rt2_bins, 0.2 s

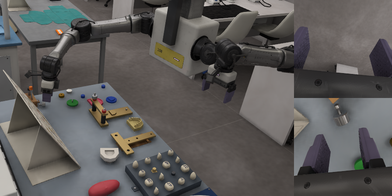R 669 -223 63, 8 -5 -100, -62 -79 -1, 46. L 333 474 346, 0 0 -100, 0 -100 0, 94. Base. Camera 1318 1039 948, -63 -58 -52, -73 67 13

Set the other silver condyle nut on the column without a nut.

0 133 123 123 127 127 150 130 128 128 128 128 128 128 0 128 128 128
